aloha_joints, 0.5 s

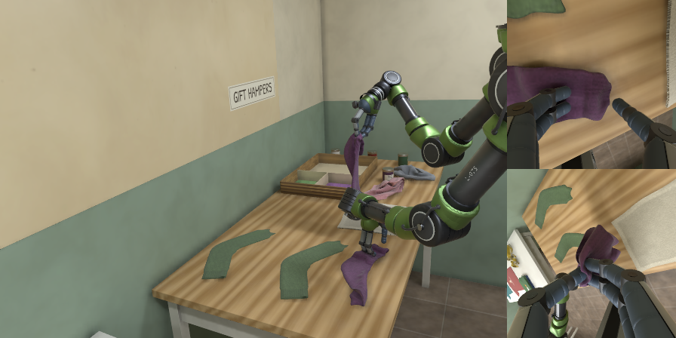R joints 40 36 97 82 -115 128, 560 -414 1152, 20 41 -89, -39 -80 -46, 0, tips 0 -14 142, 12 0 144, -12 -1 146. L joints -39 26 60 54 -75 94, 451 -229 808, -10 -23 -97, -39 -89 25, 55, tips 0 37 146, 12 -35 147, -12 -35 147. Torso joints 653. Base. Camera 163 1040 1500, 49 -82 -29, -87 -49 -8
[-0.675, 0.450, 1.040, 0.948, -1.311, 1.649, 0.43, 0.000, 0.037, 0.146, 0.012, -0.035, 0.147, -0.012, -0.035, 0.147, 0.699, 0.631, 1.692, 1.425, -2.011, 2.239, 0.00, 0.000, -0.014, 0.142, 0.012, 0.000, 0.144, -0.012, -0.001, 0.146, 0.653, 0.000, 0.000, 0.000]

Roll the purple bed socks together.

[-0.590, 0.378, 1.385, 0.859, -1.478, 1.889, 0.79, 0.000, 0.058, 0.146, 0.012, -0.058, 0.147, -0.012, -0.058, 0.147, 0.699, 0.631, 1.692, 1.425, -2.010, 2.239, 0.00, 0.000, 0.003, 0.134, 0.012, -0.014, 0.137, -0.012, -0.018, 0.136, 0.653, 0.000, 0.000, 0.000]
